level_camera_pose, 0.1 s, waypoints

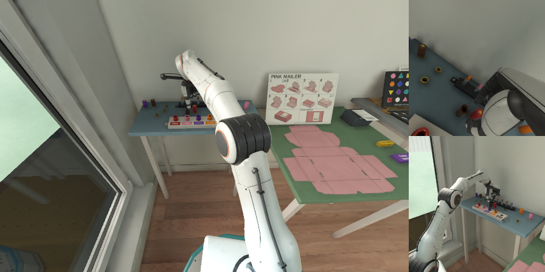R -89 434 761, 0 100 3, -3 -3 100, 22, tips 21 36 177, 22 97 178, 9 61 105, -14 57 93, -31 55 85. Base. Camera 515, 0 68 74, 100 0 0
R478609440500600503497497600022t500500500i500500500m500500500r500500500l500500500 B500500500

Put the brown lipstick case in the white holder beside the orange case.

R474611443499600503497497600023t499499500i500499500
